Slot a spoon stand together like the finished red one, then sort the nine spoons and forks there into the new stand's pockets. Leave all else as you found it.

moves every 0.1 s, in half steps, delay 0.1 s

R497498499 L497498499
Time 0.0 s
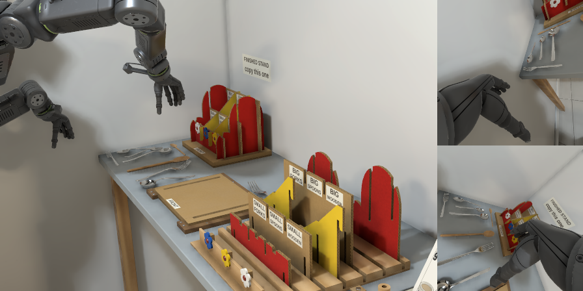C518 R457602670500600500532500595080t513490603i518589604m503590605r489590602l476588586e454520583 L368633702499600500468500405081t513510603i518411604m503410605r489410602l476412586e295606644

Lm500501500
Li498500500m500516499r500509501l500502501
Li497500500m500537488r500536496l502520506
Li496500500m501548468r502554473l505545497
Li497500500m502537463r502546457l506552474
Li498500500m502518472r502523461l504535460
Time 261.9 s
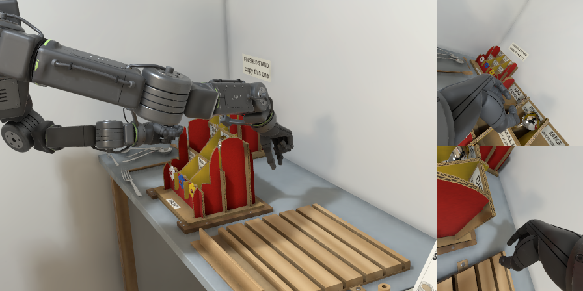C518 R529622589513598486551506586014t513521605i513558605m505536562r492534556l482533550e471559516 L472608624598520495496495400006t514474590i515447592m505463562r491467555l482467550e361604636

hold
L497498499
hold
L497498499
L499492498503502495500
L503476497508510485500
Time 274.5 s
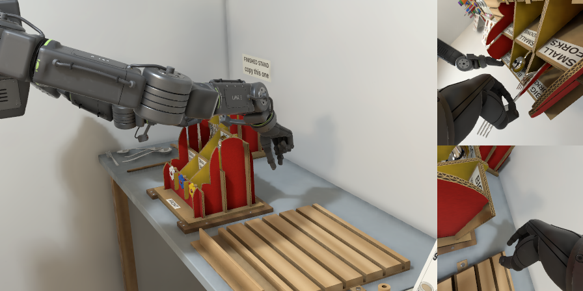C518 R529622590513598486551506586014t513521605i513558605m505536562r492534556l482533550e471559516 L483603638579504561439495579000t516467589i516456592m505463553r492464547l482465543e375577670

L495566485
L495550491t500495498i501506497
L494528496t500498499i500502499
Lt500501500i500499500
L497502499t500502500
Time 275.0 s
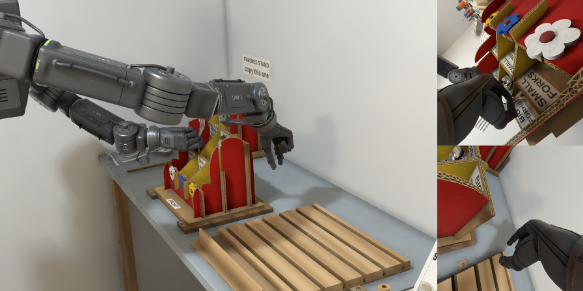C518 R529622590513598486551506586014t513521605i513558605m505536562r492534556l482533550e471559516 L483617635579503561439495579000t515466588i516456593m505463553r492464547l482465543e375584664

Lt500502500i500498500
Lt500503500i500498500
Lt500506500i499493499m500500501r500500501l500500501
Lt500509501i499492498m500501505r500501504l501502502
Lt499507502i499494498m500502506r500501503l500502504
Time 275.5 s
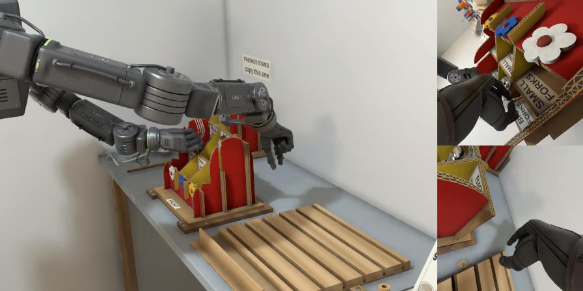C518 R529622590513598486551506586014t513521605i513558605m505536562r492534556l482533550e471559516 L482618635579504561439495579000t515469588i515452593m505463553r492464547l482465543e375585664

Lt499502502i500498499m500501506r500501506l500501503
Li500501500m500500505r500501504l500500502
Lr500501504l500500501
Lr500500502l500500501
Ll500500501
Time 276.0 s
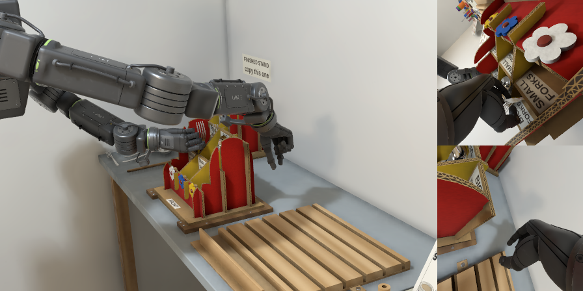C518 R529622590513598486551506586014t513521605i513558605m505536562r492534556l482533550e471559516 L482618635579504561439495579007t514475591i515447592m505464561r492466554l482467547e375585664

Ll500500501
Ll500500501
Ll500500501
L503490503l501500501
L509480508l501500502
L514474510
L516476511l500500501
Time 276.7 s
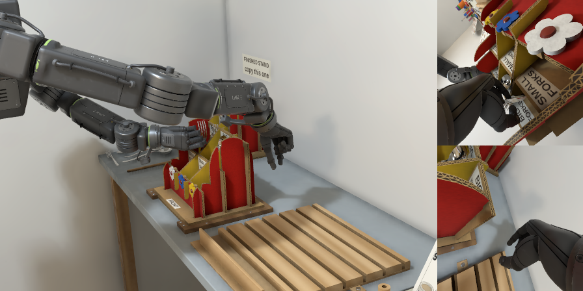C518 R529622590513598486551506586014t513521605i513558605m505536562r492534556l482533550e471559516 L483616636579504561439495579006t514474591i515447592m505464562r492466555l482467549e375584664

L519476513
L519480513
L513484508
hold
L500496500
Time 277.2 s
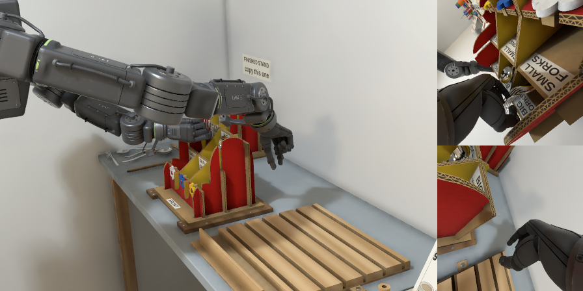C518 R529622590513598486551506586014t513521605i513558605m505536562r492534556l482533550e471559516 L487612638579504561440495579006t514474591i515447592m505464562r492466555l482467550e377582665

hold
hold
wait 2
Rt500499500i500501501
Rt500493501i500509502
Rt500482501i500518501
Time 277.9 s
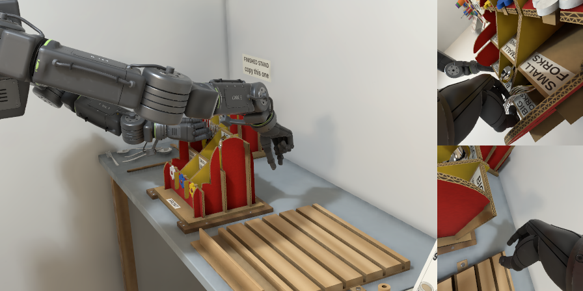C518 R529622590513598486551506586015t512520605i513559606m505536562r492534556l482533550e471559516 L487612638579504561440495579006t514474591i515447592m505464562r492466555l482467550e377582665

Rt500475500i500526499
Rt500475498i500523497
hold
hold
hold
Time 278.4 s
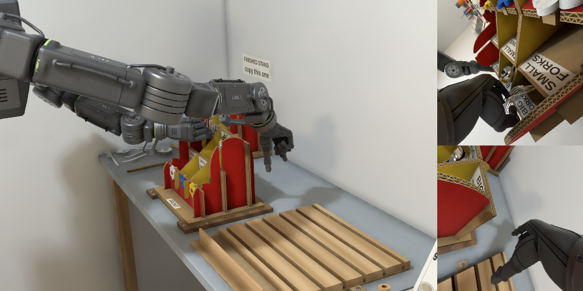C518 R529622590513598486551506586057t512493604i513588604m505537562r492534556l482533550e471559516 L487612638579504561440495579006t514474591i515447592m505464562r492466555l482467550e377582665

hold
L480490486e497494505
L459480472e487492511
L440458459
L432440455
L440438461
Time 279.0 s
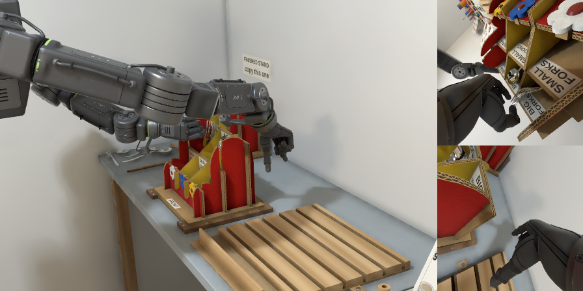C518 R530622590513598486551506586060t512490603i513588604m505537562r492534556l482533550e471558516 L482609634579504561439495579006t514474591i515447592m505464562r492466555l482467550e375581667

L454448471
L473470484
hold
L495496497
hold
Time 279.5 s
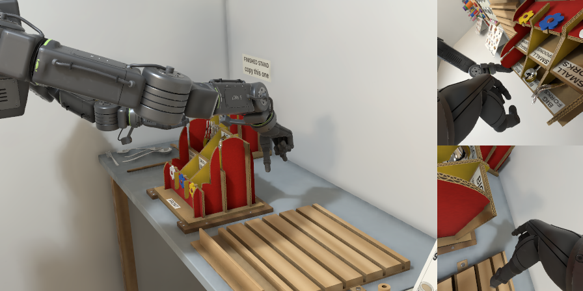C518 R529622590513598486551506586060t512490603i513588604m505537562r492534556l482533550e471559516 L473600629579504561439495579006t514474591i515447592m505464562r492466555l482467550e371578670

hold
hold
L496500495498500501500
L493506485494500502500
L489516472489502504500e492524482
L482526458481502506500e481542468
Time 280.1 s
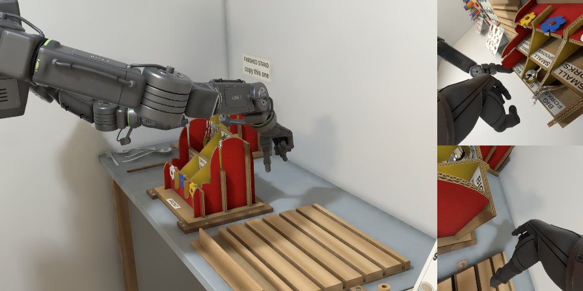C518 R529622590513598486551506586060t512490603i513588604m505537562r492534556l482533550e471559516 L472600627579506561440496580006t514474591i515447592m505464562r492466555l482467550e371579670

L471532446472502510500e466556455
L463538439466500511500e453564442
L454544438460498513500e438570428
L447548442456494515500e423570416
L438550453453490516500e407566405
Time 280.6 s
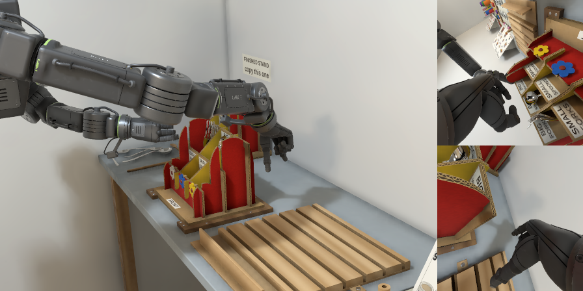C518 R529622590513598486551506586060t512490603i513588604m505537562r492534556l482533550e471558516 L465609615578527556439511579006t514474591i515447592m505464562r492466555l482467550e362591659

L430554467453484518500e390554393
L419558485456478519500e380538386
L408564502458472520500e371520381
L398570515463468523500e369500381
L387572527468466523500e374482382
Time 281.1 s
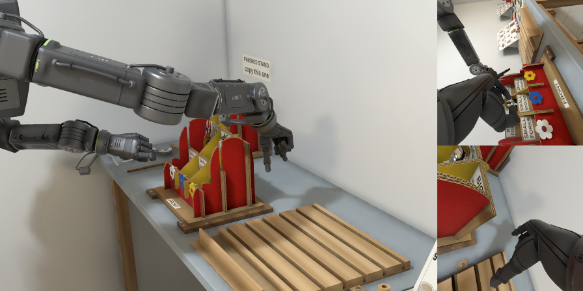C518 R529622589513598486551506586060t512490603i513588604m505537562r492534556l482533550e471559516 L448623610564556552426526562006t514474591i515447592m505464562r492466555l482467550e338601636

L379570536475464525500e381466390
L376566540481466525500e394454398
L378556539487468525500e409448410
L387548534492474522500e426448424
L404536528496478518500e444454439
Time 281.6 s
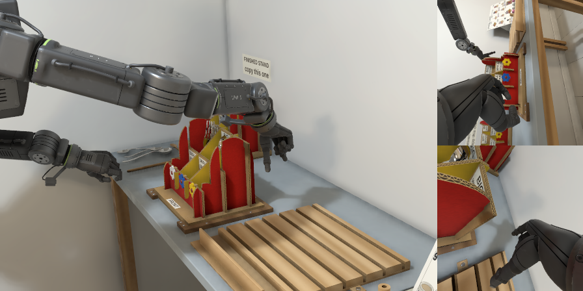C518 R529622589513598486551506586060t512490603i513588604m505537562r492534556l482533550e471559516 L421639618538575553409520537006t514474591i515447592m505464562r492466555l482467550e313594613

L427524520498484513500e462464456
L455514511499490509500e478478473
L479506505e491490486
hold
hold
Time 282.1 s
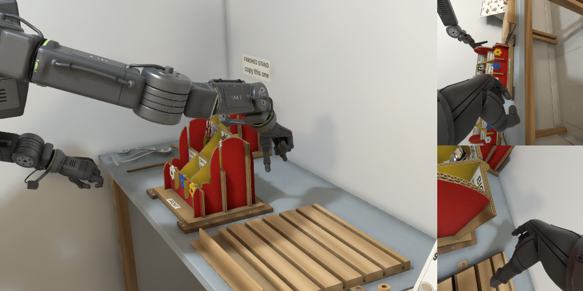C518 R529622589513598486551506586060t512490603i513588604m505537562r492534556l482533550e471559517 L408643621528579555405513529006t514474591i515447592m505464562r492466555l482467550e304586604

hold
R504472499502500499500t500507501i500497501
R510444499504502501500t500510499i500492500
R518416498t500514493i500488494
R521404499507502502500t500513488i500488490
R523398499t500510488i500489487
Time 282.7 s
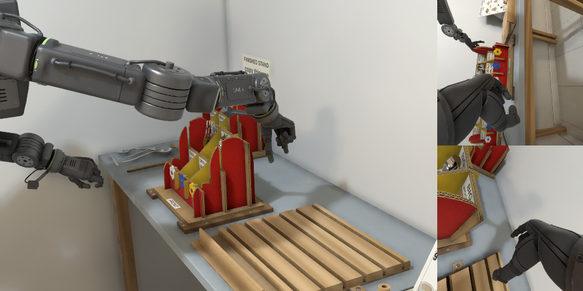C518 R531614589513598487552504586045t513500603i513579604m505537562r492534556l482533550e472556515 L408643621527579555405513528006t514474591i515447592m505464562r492466555l482467550e304586604

R523400499506500500500t501511492i501490491
R519410500506500500500t501511496i501490495e510458499
R515426501t501510499i501490499
R509454501503500501500t501510499i501488500
Rt501508500i501490501
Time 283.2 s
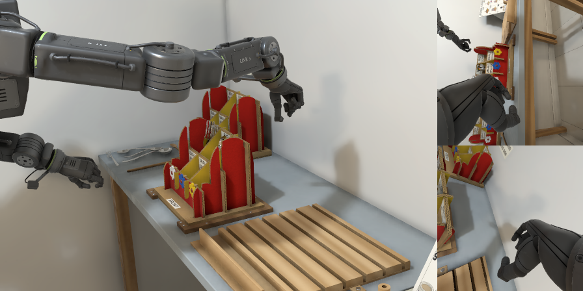C518 R536593590512599492552501586020t514517591i514563591m505537562r492534556l482533550e474547514 L408643621527579555405513528006t514474591i515447592m505464562r492466555l482467550e304586604

Rt501505500i501495500
R497498499t500504500i500497500
Rt500497499i501495498r500500499
Rt500496500i500499500r500499500
Rt500501500
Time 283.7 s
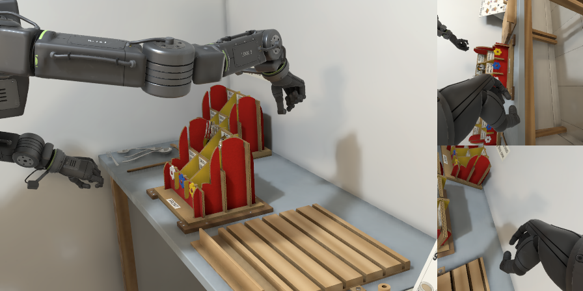C518 R537591590511599492552501586007t514525591i515553592m505537562r492534556l482533550e475545514 L408643621527579555405513528006t514474591i515447592m505464562r492466555l482467550e304586604

Rt500505498i500496498m500500499r500500499 B502506505
Rt500501500i500501500m499500500r500501500 B506516513
Rt500501500i500499500 B510528522
Ri499503501m500500501r500500501 B514538530
B517547537
